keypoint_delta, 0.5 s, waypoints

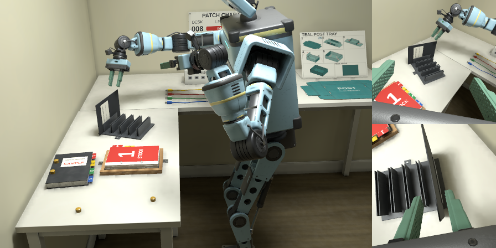R -366 645 1819, -18 81 -56, -95 1 32, 33. L -40 408 1350, -56 32 76, 82 5 57, 110. Base. Camera 1692, -1 43 90, 100 2 0

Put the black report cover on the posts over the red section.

R491540472498500500498499500 L500500500 B500500500
